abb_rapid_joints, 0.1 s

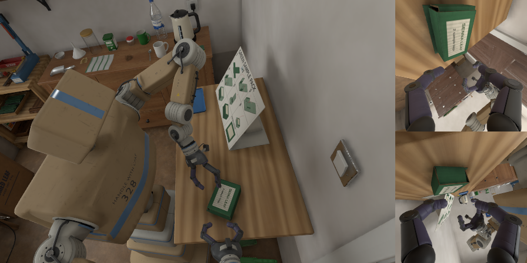R joints 80 34 -81 74 -66 47 -44, 393 -99 105, -31 81 -49, -94 -19 29, 49, tips 0 -33 132, 0 33 132. L joints 122 18 -119 137 -34 -31 2, 351 20 136, 43 -55 -72, 83 -9 56, 66, tips 0 42 142, 0 -41 142. Torso joints 479. Base. Camera 481 -304 922, -21 58 -79, 98 14 -16
T_ROB_R: MoveAbsJ [79.6,34.2,-81.2,74.5,-65.7,46.6,-43.7], vmax, fine, tool0;
T_ROB_R: g_MoveTo 49.5;
T_ROB_R: Set_thumb [0.0,-33.2,131.8];
T_ROB_R: Set_index [0.0,32.9,132.2];
T_ROB_L: MoveAbsJ [121.7,18.4,-119.1,136.9,-33.6,-31.4,2.3], vmax, fine, tool0;
T_ROB_L: g_MoveTo 65.9;
T_ROB_L: Set_thumb [0.0,41.5,141.8];
T_ROB_L: Set_index [0.0,-41.0,142.4];
Set_torso [479.5];
Set_base [0.0,0.0,0.0];

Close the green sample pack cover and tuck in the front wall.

T_ROB_R: MoveAbsJ [79.6,38.0,-78.1,80.6,-67.0,46.1,-40.8], vmax, fine, tool0;
T_ROB_R: g_MoveTo 49.6;
T_ROB_R: Set_thumb [0.0,-33.4,131.9];
T_ROB_R: Set_index [0.0,33.0,132.5];
T_ROB_L: MoveAbsJ [127.9,22.8,-118.4,138.7,-33.7,-24.9,3.2], vmax, fine, tool0;
T_ROB_L: g_MoveTo 66.3;
T_ROB_L: Set_thumb [0.0,41.4,141.7];
T_ROB_L: Set_index [0.0,-41.3,142.4];
